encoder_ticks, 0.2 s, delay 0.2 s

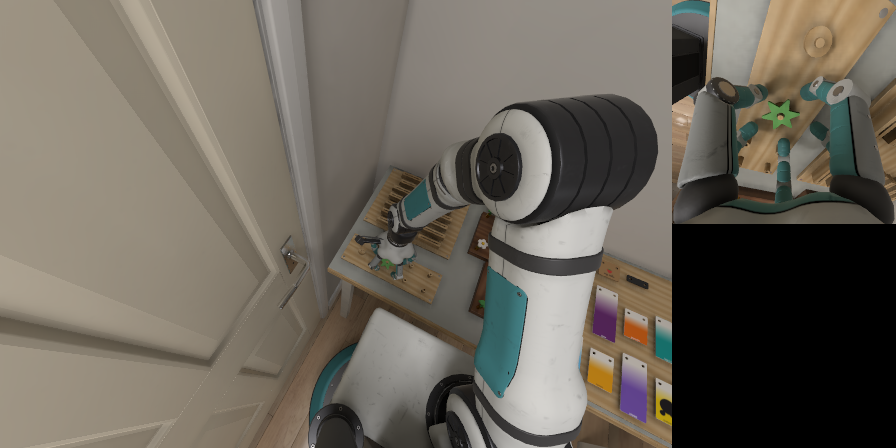R joints -37 33 128 0 19 68, 374 241 22, 0 0 -100, 86 -51 0, 71, tips 0 -43 147, 42 -14 147, 26 36 146, -26 35 147, -42 -14 146. Torso joints 710. Base. Camera 0 221 831, 44 24 -87, 48 -88 0
1623,2423,3503,2047,2265,2819,71,0,-43,147,42,-14,147,26,36,146,-26,35,147,-42,-14,146,710,0,0,2048

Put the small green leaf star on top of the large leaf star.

1623,2426,3504,2047,2261,2820,63,0,-39,145,35,-11,146,22,31,145,-21,29,145,-36,-12,145,710,0,0,2048
